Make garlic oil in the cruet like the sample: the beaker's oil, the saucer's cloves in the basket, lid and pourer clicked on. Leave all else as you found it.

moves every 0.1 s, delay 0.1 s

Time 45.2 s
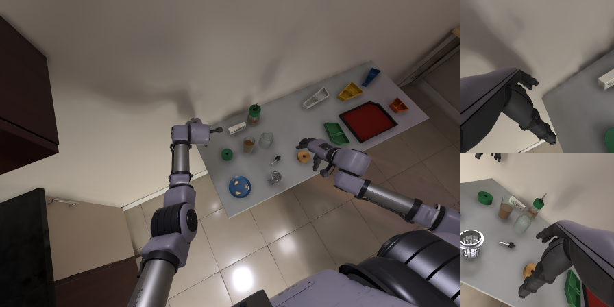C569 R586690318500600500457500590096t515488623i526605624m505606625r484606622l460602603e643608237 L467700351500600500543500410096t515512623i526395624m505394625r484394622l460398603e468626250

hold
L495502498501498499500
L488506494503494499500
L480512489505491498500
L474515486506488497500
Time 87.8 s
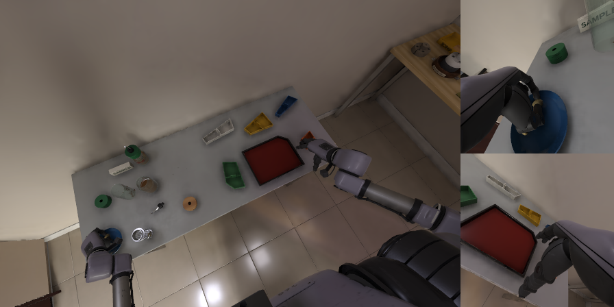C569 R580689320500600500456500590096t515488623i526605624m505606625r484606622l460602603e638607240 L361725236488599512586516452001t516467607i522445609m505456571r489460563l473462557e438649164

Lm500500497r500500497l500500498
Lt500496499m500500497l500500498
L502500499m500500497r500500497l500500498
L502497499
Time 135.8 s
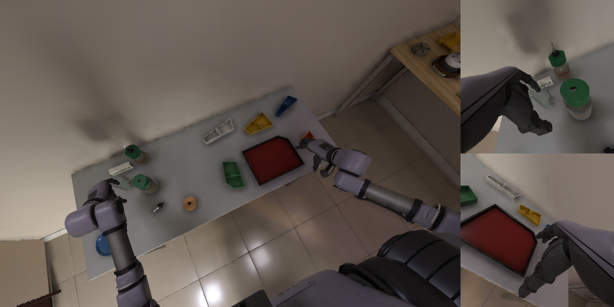C569 R580689320500600500456500590096t515488623i526605624m505606625r484606622l460602603e638607240 L389689275509599513565504424040t515493624i524419626m505457574r489460566l473462559e446653183

L537518470506487491500t500489500i500505500
L537524476505489491500t500499500i500503500
L535529484504490490500t500495500i499510499m500500498r500500498l500500499
L528531492503491490500t500502500i500502500m500499500r500500501l500501500
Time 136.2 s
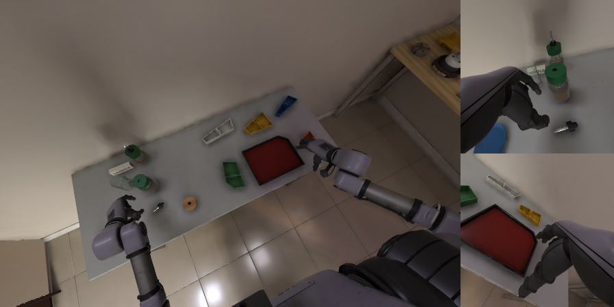C569 R580689320500600500456500590096t515488623i526605624m505606625r484606622l460602603e638608240 L405699266519595524578500437029t515486624i523426626m505457574r489460566l473462559e461654172

L521528498501493491500t500497500m500500501r500500501
L514522501501495493500t499498500m500500501r500500501l500500501
L508514502500497495500
hold
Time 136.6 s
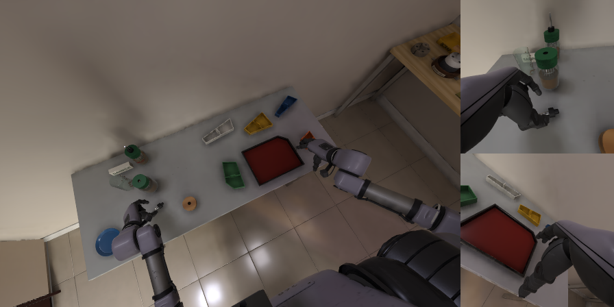C569 R580689320500600500456500590096t515488623i526605624m505606625r484606622l460602603e638608240 L412708265527592527582492444027t515483624i523426626m505457574r489460566l473463560e467654172

L500501500500500500500t500499500
hold
hold
L500508501502499498500
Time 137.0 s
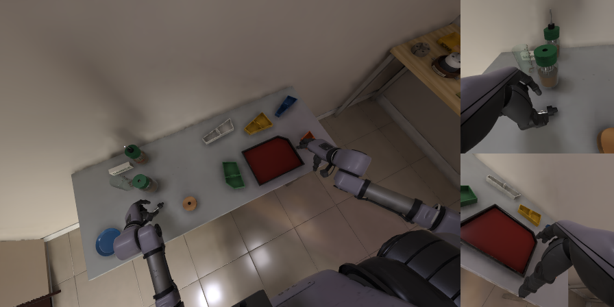C569 R580689320500600500456500590096t515488623i526605624m505606625r484606622l460602603e638608240 L412709265527592527582492444026t515482624i523426626m505457574r489460566l473462560e467654173

L500516501505499495500t500498500i500502500
L501520501506500494500t501497500i500503500
L501520501505500495500t501490498i499510498m500500498r500500498l500500498
L503517503503500497500t500498500i500501500m500500501r500499500l500500499
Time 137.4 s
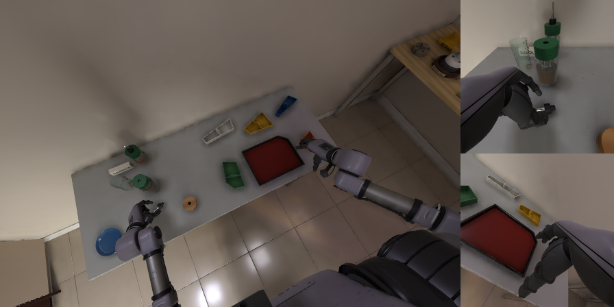C569 R580689320500600500456500590096t515488623i526605624m505606625r484606622l460602603e638608240 L413716266533588534582491444021t515479624i523429625m505456574r489460566l473462559e464654172

L504515504m500500501r500500501l500501500
L503513504m500500501r500500501l500500501
L503511503
L502507501
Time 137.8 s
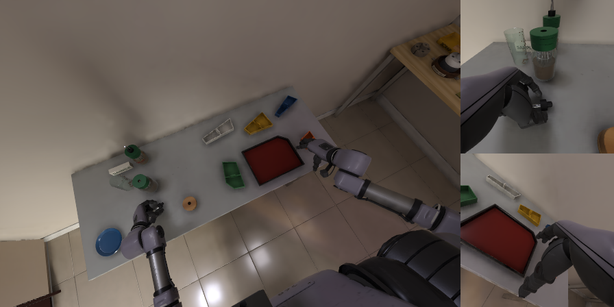C569 R580689320500600500456500590096t515488623i526605624m505606625r484606622l460602603e638608240 L414722268534587535582490444021t515478624i523428626m505456574r489460566l473463559e464654174

hold
hold
Lt500497500i500502500
Lt500494500i499505500
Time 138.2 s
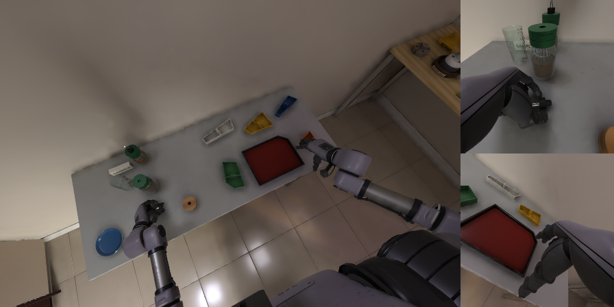C569 R580689320500600500456500590096t515488623i526605624m505606625r484606622l460602603e638608240 L414722268534587535582490444021t515478624i523429626m505456574r489460566l473462560e464654174

hold
Lt500495500i499505500
Lt500495500i500505500
Li500505500
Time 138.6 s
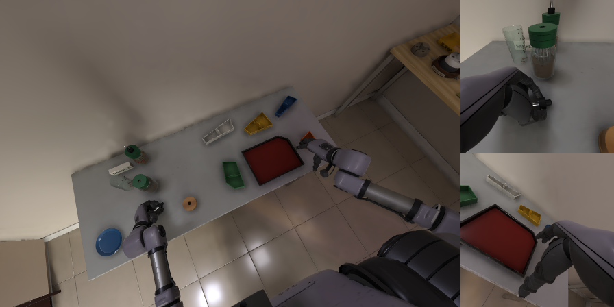C569 R580689320500600500456500590096t515488623i526605624m505606625r484606622l460602603e638608240 L414722268534587535582490444011t515472625i522435626m505456574r489460566l473462560e464654174

Lt500496500i499506500
Lt501494498i500507498
Lt502480493i498519492m500500497r500500497l500500498
Lt504468486i498530484
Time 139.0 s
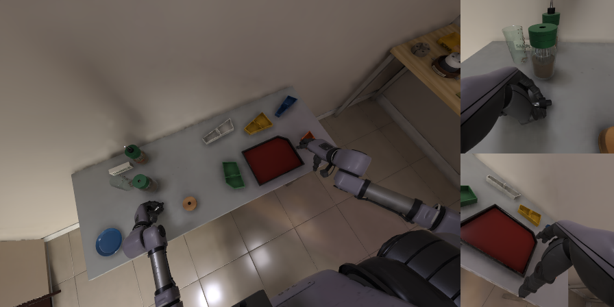C569 R580689320500600500456500590096t515488623i526605624m505606625r484606622l460602603e638608240 L414722268534587535582490444008t514470624i522437626m505456574r489460566l473462559e464654174

Lt505466485i498531483m500500497r500500497l500500497
Li497532484m500500497r500500497
Lm500500497r500500497l500500498
Lt509467485m500500497l500500498
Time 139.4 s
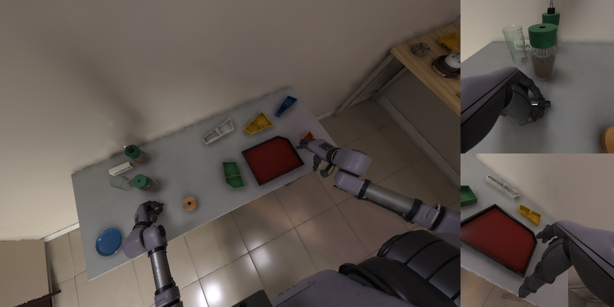C569 R580689320500600500456500590096t515488623i526605624m505606625r484606622l460602603e638608240 L414722268534587535582490444006t511468623i522438625m505456570r489460561l473462556e464654174

Lm500500497r500500497l500500498
L500499500
L500491500t510468486i497532483m500500497r500499497l500499498
L500482501500501501500
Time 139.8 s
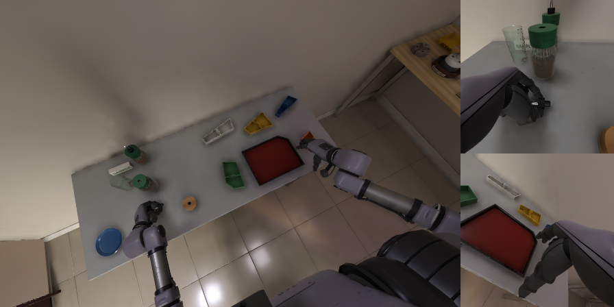C569 R580689320500600500456500590096t515488623i526605624m505606625r484606622l460602603e638608240 L414721268534587535582490444005t511468623i522438625m505456566r488460558l473462554e464654174

L500478501500503505500t511468486m500500497r500499498l500499498
L500478503500506509500
L500479504500509512500
L500480505499511513500m500499499r500498499l500499499
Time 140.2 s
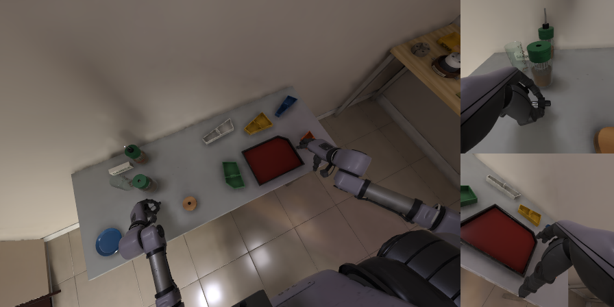C569 R580689320500600500456500590096t515488623i526605624m505606625r484606622l460602603e638608240 L414712269526591532578500437006t512468624i522438625m505456564r488459556l473461552e467654173

L500481504499512514500
L500481505500512515500
L499481505500512515500
L499482506500511515500
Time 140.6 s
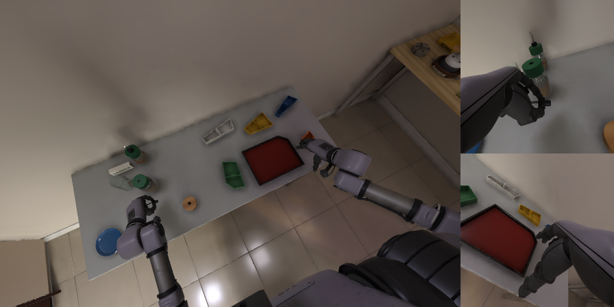C569 R580689320500600500456500590096t515488623i526605624m505606625r484606622l460602603e638608240 L413704271511596527564514424006t512468624i522438625m505455563r488457556l472460551e470654173

L499482507500511515500
L499482507500512514500
L499482507500512514500
L498484507500511515500t511468485l500499499
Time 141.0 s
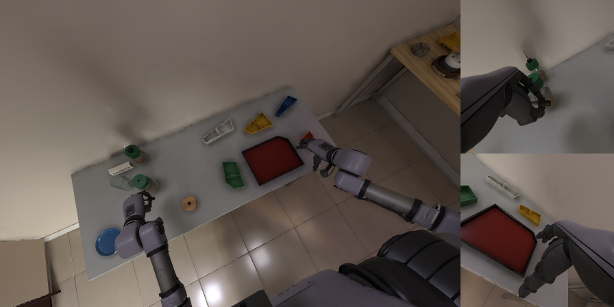C569 R580689320500600500456500590096t515488623i526605624m505606625r484606622l460602603e638608240 L412696273495596526546526415006t512468624i522438625m505455563r488457556l472460551e473654175

L498484508500511515500
L498485508500511514500
L498485509500512515500
L498486509500512515500
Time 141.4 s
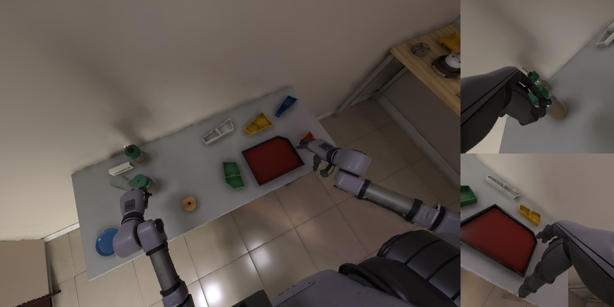C569 R580689320500600500456500590096t515488623i526605624m505606625r484606622l460602603e638608240 L411689277478593528524533409007t516469624i522438625m505455563r488457556l472459551e474654177

L497487509500512515500
L496487510500511515500
L496489510500511514500t505467485
L496490511500512514500
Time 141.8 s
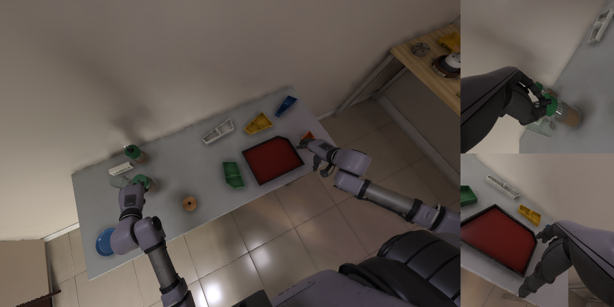C569 R580689320500600500456500590096t515488623i526605624m505606625r484606622l460602603e638608240 L409684281463587533501535406007t516469624i522438625m505455563r488457556l472459551e473654179

L495492510501512515500
L496493510501511515500
L496495510500511515500
L495496511500511515500
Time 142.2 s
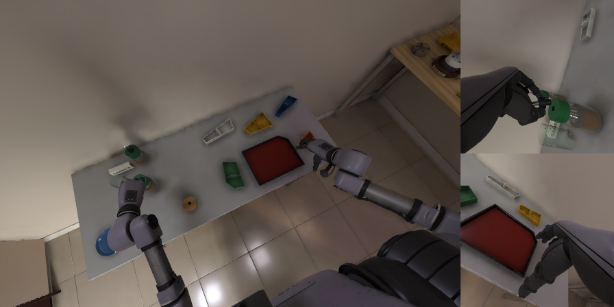C569 R580689320500600500456500590096t515488623i526605624m505606625r484606622l460602603e638608240 L406680286451577540477533408007t515468624i522438625m505455563r488457556l472459551e470654181

L495498510500511515500
L496499509500511515500
L497501508500511515500
L497503506500511515500
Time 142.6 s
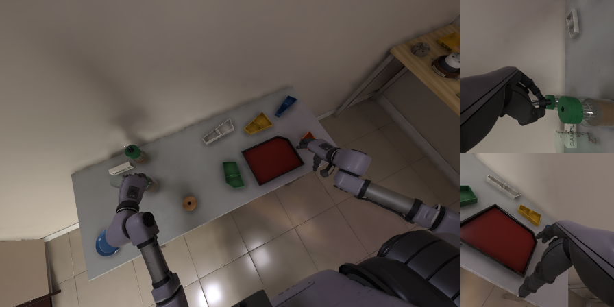C569 R580689320500600500456500590096t515488623i526605624m505606625r484606622l460602603e638608240 L404679290442565548456525414007t515468624i522438625m505455563r488457556l472459551e466655181

L498505505500511516500
L498505504500511516500
L499505502500510515500
L499504501500509514500
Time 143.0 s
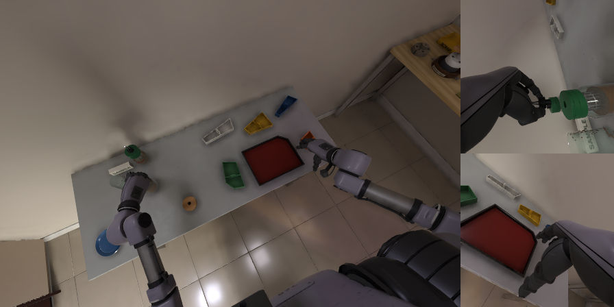C569 R580689320500600500456500590096t515488623i526605624m505606625r484606622l460602603e638608240 L403681292436551558439512422007t515468624i522438625m505455563r488457556l472459551e463655180

L500504500500508512500
L500503500500506509500
L499501499500503505500
hold
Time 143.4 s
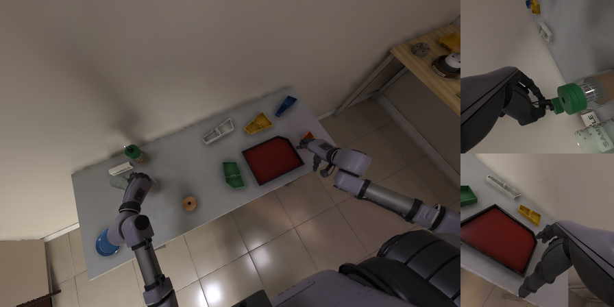C569 R580689320500600500456500590096t515488623i526605624m505606625r484606622l460602603e638608240 L403682293435542563431503428007t515468624i522438625m505455563r488457556l472459551e461655179

L500500500
hold
L500501500
L499505499498501503500
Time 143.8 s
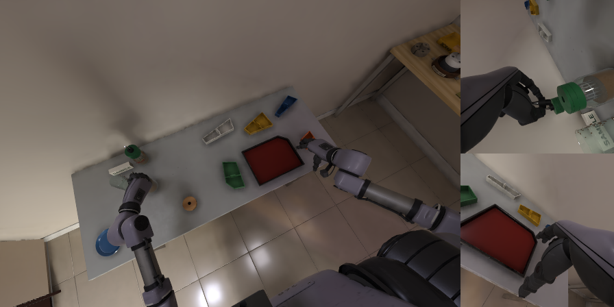C569 R580689320500600500456500590096t515488623i526605624m505606625r484606622l460602603e638608240 L403682293435542563431503428007t515468624i522438625m505455563r488457556l472459551e461655178

L498509498496501506500
L498511499496500506500
L498511500
L499509500499500501500
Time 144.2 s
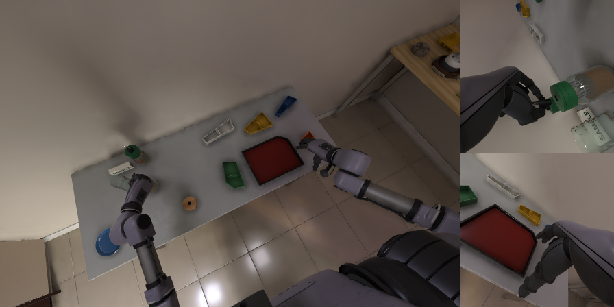C569 R580689320500600500456500590096t515488623i526605624m505606625r484606622l460602603e638608240 L402686292433541562431495428007t515468624i522438625m505455563r488457556l472459551e462655180

L500507499
L501504501
L502503502
L503502503
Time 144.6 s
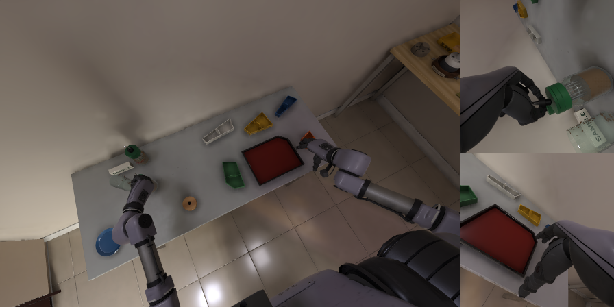C569 R580689320500600500456500590096t515488623i526605624m505606625r484606622l460602603e638608240 L402688292433541562431494428007t515468624i522438625m505455563r488457556l472459551e462655180

L503502502
L501501500504500496500
L498501498508500491500
L496502496510500488500
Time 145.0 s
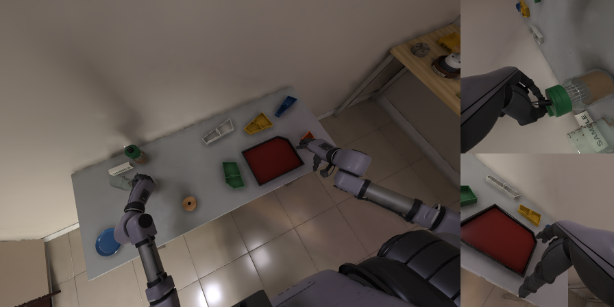C569 R583687317500600500458500591096t515488623i526605624m505606625r484606622l460602603e639605236 L405686293436541565429502429007t514468624i522438625m505455563r488457556l472459551e460652178

L495502496510500487500
L496502496510500488500t509467485i497533482
L496502497509500491500
L497502498505500494500
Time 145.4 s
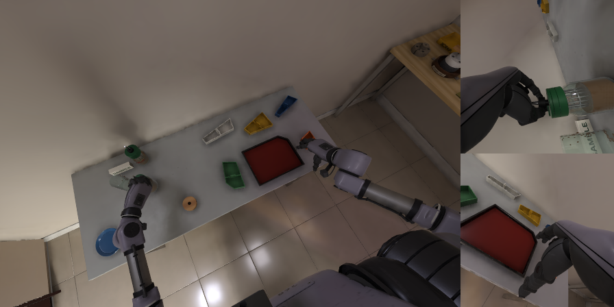C569 R580689320500600500456500590096t515488623i526605624m505606625r484606622l460602603e638608240 L401690291442542570433524430007t514468624i522438625m505455563r488457556l472459551e451653173

hold
L500501500
hold
hold
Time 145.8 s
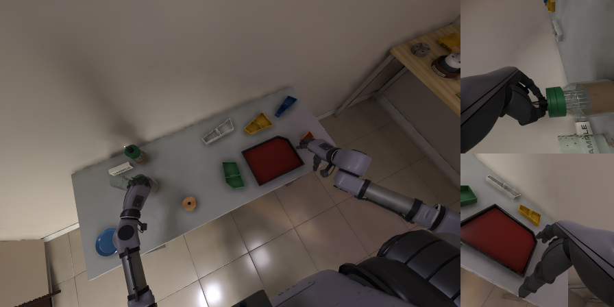C569 R580689320500600500456500590096t515488623i526605624m505606625r484606622l460602603e638608240 L401690291443542570434526430007t515468624i522438625m505455563r488457556l472459551e449653172

hold
L501504498
L501508497
L501510496
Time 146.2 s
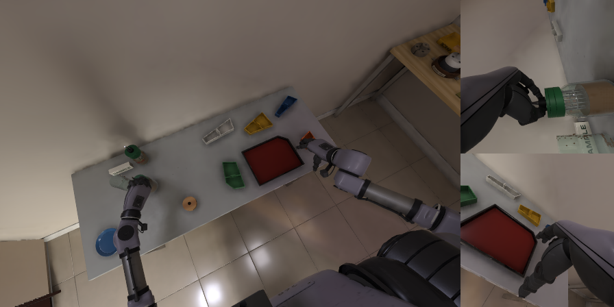C569 R583687317500600500458500591096t515488623i526605624m505606625r484606622l460602603e639605236 L403689292444542572432526431007t514468624i522438625m505455563r488457556l472459551e449651172

L502512495
L503514493
L503516492t506469486i497533483
L503516491
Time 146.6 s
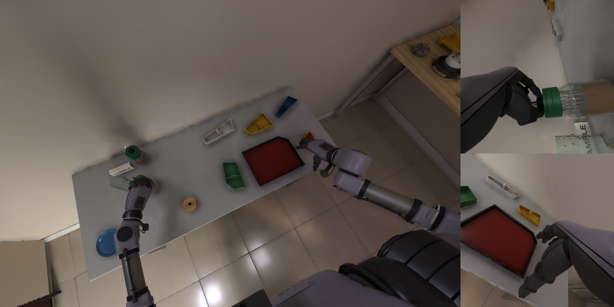C569 R583687317500600500458500591096t515488623i526605624m505606625r484606622l460602603e639605236 L403690292444540572432528432005t511466623i522437626m505455563r488457556l472459551e448651171

L503514492
L503510493
L502504495497501500500
L501500497
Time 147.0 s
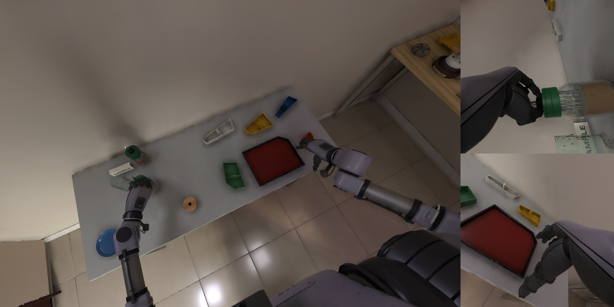C569 R583687317500600500458500591096t515488623i526605624m505606625r484606622l460602603e639605236 L403690291444541572432528432005t511466623i522437626m505455563r488457556l472459551e448651171

L499495500499500500500
L499493501501500499500
L499491502502500498500
L499489502503500497500
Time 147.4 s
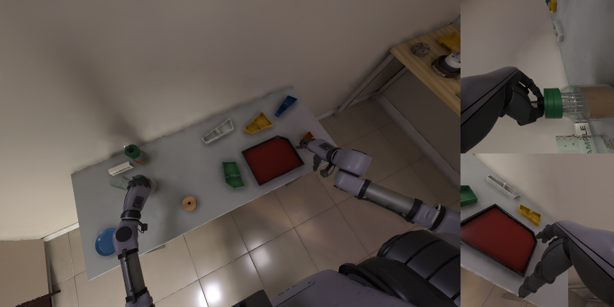C569 R580689320500600500456500590096t515488623i526605624m505606625r484606622l460602603e638607240 L401690291444542571434530431005t511467623i522437625m505455563r488457556l472459551e448653171

L499491501503500496500
L499495499
hold
hold
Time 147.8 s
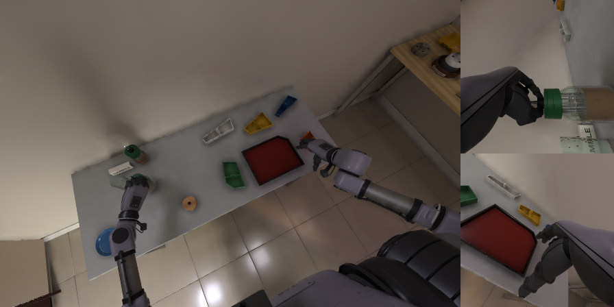C569 R580689320500600500456500590096t515488623i526605624m505606625r484606622l460602603e638607240 L400688291445542572435534432005t511467623i522437625m505455563r488457556l472459551e447652170

hold
L500499501
hold
hold
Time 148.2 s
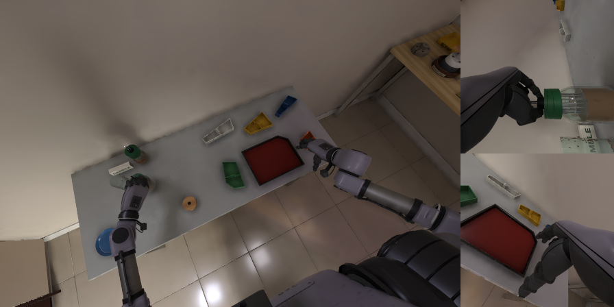C569 R580689320500600500456500590096t515488623i526605624m505606625r484606622l460602603e638607240 L401688291445542572435534432005t511467623i522437625m505455563r488457556l472459551e447653170

hold
hold
hold
L500503500
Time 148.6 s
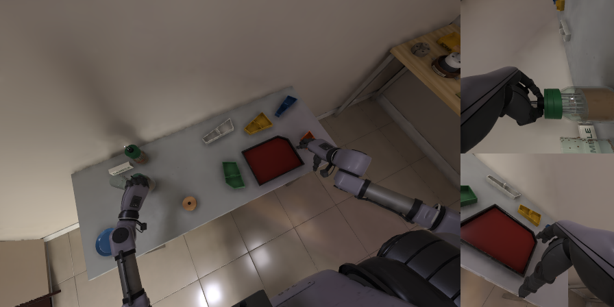C569 R580689320500600500456500590096t515488623i526605624m505606625r484606622l460602603e638607240 L401688291445542572435534432005t511467623i522437625m505455563r488457556l472459551e447653170

L500506500
L500507500501500500500
L500506500t505476491i498525489
Lt502492498i499509498
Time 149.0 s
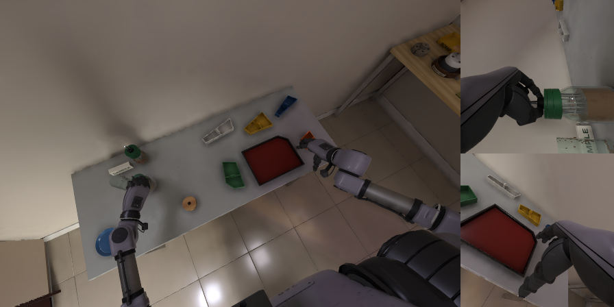C569 R580689320500600500456500590096t515488623i526605624m505606625r484606622l460602603e638608240 L401691291445541573435534432005t511467623i522437625m505455563r488457556l472459551e446652171

Lt500501500i500499500
hold
hold
Lt500500499i500499500
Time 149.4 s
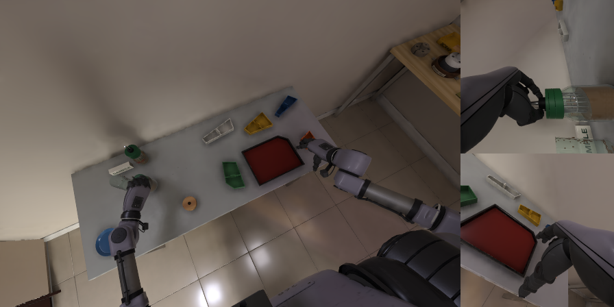C569 R580689320500600500456500590096t515488623i526605624m505606625r484606622l460602603e638608240 L401691291445541573435534432009t511469623i522435626m505455563r488457556l472459551e446652171

Lt500502500i500498500
Lt500503500i500497500
Lt500502500i500498499
L501500499497501502500t501506500i500496499m500501504r500502503l500501503
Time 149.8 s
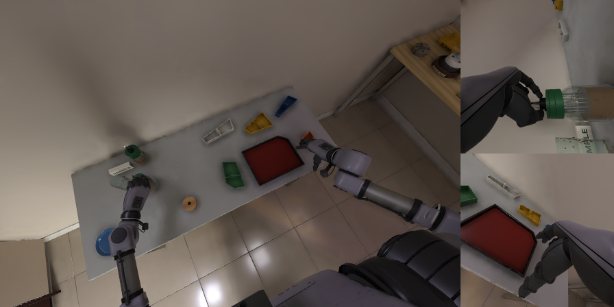C569 R583687317500600500458500591096t515488623i526605624m505606625r484606622l460602603e639605236 L403688292447541574434534433013t510471623i522432626m505455563r488457556l472459551e445650171

L502498498495500505500t503503501i500499500m500500506r500501505l501503505
L505496495496500505500t503506501i500496500m500500506r500501505l501502506
L508494491t503504501m500500506r500501506l500502505
L510493486499500501500t502507500i501494500m500501505r500501505l500500504
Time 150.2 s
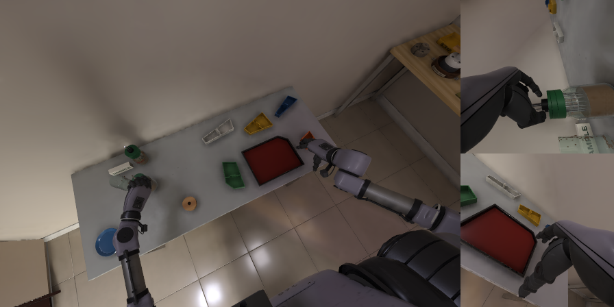C569 R580689320500600500456500590096t515488623i526605624m505606625r484606622l460602603e638608240 L403689289443542571433527431020t514477624i523429625m505456570r488458561l473462557e450653169

L513491482t501502500i500498500m500501504r500501504
L516487479t501504500i501496500r500501503l500500502
L517482477t500506500i500494500m500500501
L516472476t501509500i501491500
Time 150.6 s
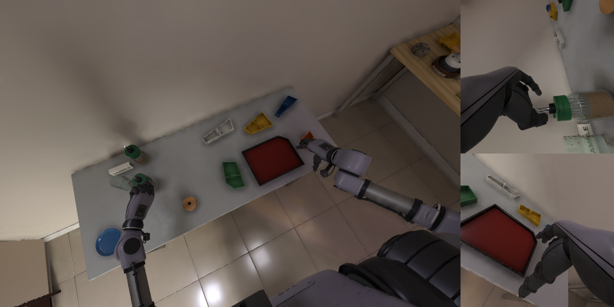C569 R580689320500600500456500590096t515488623i526605624m505606625r484606622l460602603e638608240 L409683280443542571433526431027t515482624i523424625m505457573r489460566l473462559e457651160

L514462476t500511500i501490500
L510457479t500512500i501489500m500500501
L507460483t500512500i501489500
L505467488t500512500i501489500
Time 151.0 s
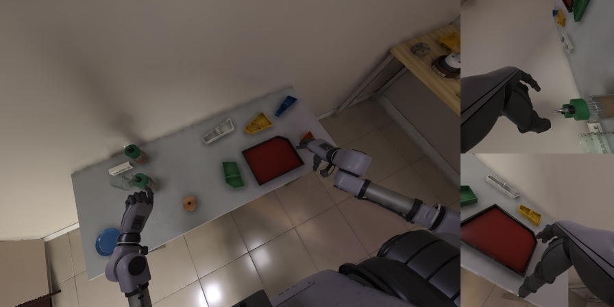C569 R580689320500600500456500590096t515488623i526605624m505606625r484606622l460602603e638607240 L414667271443542571433526431047t515495624i524410625m505457574r489460566l473462560e462647149

L503479492t500512500i501489500
L501490496t500511499i501489499
Lt500509499i501492499
L500500500
